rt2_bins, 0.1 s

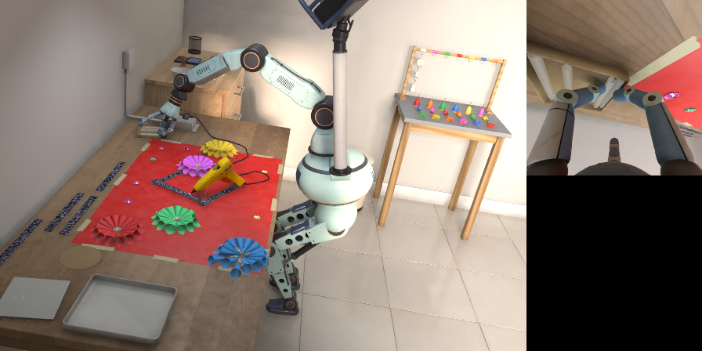R 679 -32 775, 34 26 -90, -19 96 20, 73, tips 0 -23 148, 5 4 141, -91 53 134. Base. Camera 103 2083 1722, 4 -89 -45, -99 -10 13

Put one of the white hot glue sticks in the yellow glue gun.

0 125 129 129 128 128 128 119 128 128 128 128 128 128 128 128 128 128 128 128
